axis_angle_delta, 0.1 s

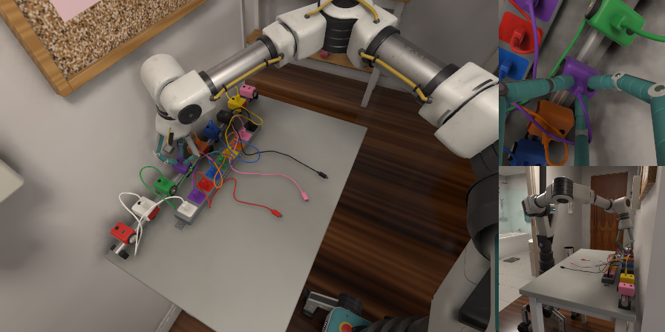R 709 -131 87, 20 -3 -98, 98 0 20, 16, tips 0 -17 199, 12 7 199, -11 6 199. Base. Camera 278 201 681, 32 -53 -79, -88 -47 -4

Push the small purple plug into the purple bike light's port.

position: 0.0 0.0 0.6; rotation: 0.31 -0.94 -0.11 0.1; gripper: 2.4; thumb: 0.0 -0.2 0.1; index: 0.3 0.1 0.0; middle: -0.7 0.3 0.1
base: 0.0 0.0 0.0
